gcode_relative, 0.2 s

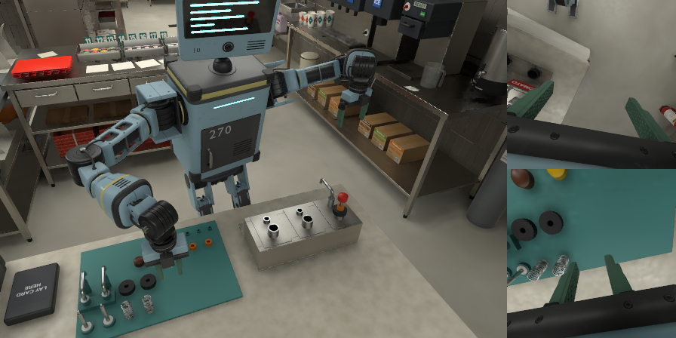R 497 -428 119, 0 0 -100, 22 97 0, 40. L 341 383 297, 0 0 -100, 0 100 0, 110. Base. Camera 1089 -547 906, -67 44 -60, 54 84 2

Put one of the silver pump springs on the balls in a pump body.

T1 G91 G1 X3.4 Y-39.1 Z-7.8
